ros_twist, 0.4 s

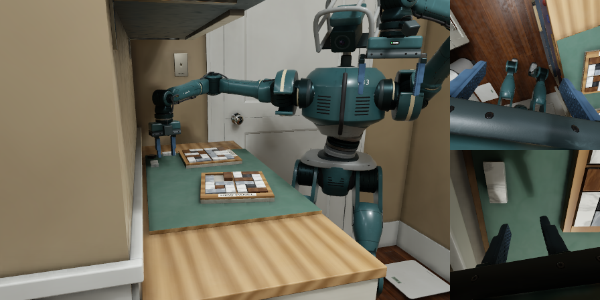R 300 -619 71, 0 1 -100, -73 68 0, 45. L 480 96 335, 0 0 -100, 0 -100 0, 110. Base. Camera 1366 -12 398, -91 -32 -25, -33 95 -1

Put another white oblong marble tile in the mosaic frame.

right_twist: {linear: {x: -0.063, y: -0.160, z: -0.041}, angular: {x: -0.02, y: 0.00, z: -0.50}}
right_gripper: {position: 0.045}
left_twist: {linear: {x: 0.000, y: 0.000, z: 0.000}, angular: {x: 0.00, y: 0.00, z: 0.00}}
left_gripper: {position: 0.110}
cmd_vel: {linear: {x: 0.000, y: 0.000}, angular: {z: 0.000}}
